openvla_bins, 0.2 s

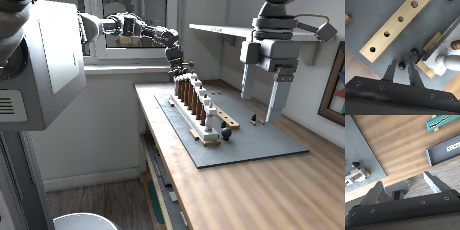R 168 -23 438, -3 91 41, 8 41 -91, 110. L 54 -119 1197, 22 96 16, -70 27 -66, 32. Base. Camera 1187, 3 -91 -41

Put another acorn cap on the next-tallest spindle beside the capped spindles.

128 128 128 128 128 128 255 128 128 128 128 128 128 0 128 128 128
